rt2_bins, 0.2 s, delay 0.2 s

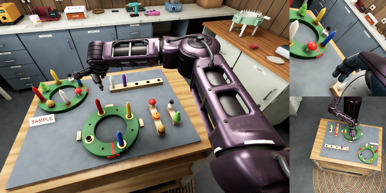R 598 6 1021, 0 -1 -100, 98 21 0, 38, tips 13 14 105, 20 64 105, 5 65 105, -8 34 54, -18 33 49. Base. Head -20 46. Camera 127 -29 1397, 65 -23 -72, -33 -94 0

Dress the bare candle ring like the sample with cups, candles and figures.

0 157 112 124 128 128 116 134 128 128 128 128 128 128 128 128 128 128 128 128 128 128 128 128 128 128 128 128
